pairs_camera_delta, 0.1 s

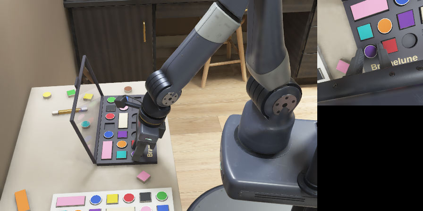R -60 124 1034, -32 73 60, -4 -64 77, 30. Base. Camera 781, -1 -77 -64

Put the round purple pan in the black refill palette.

position x=+0 y=-1 z=+0 rotation rx=+0.0 ry=-0.1 rz=+0.1 grip=+11
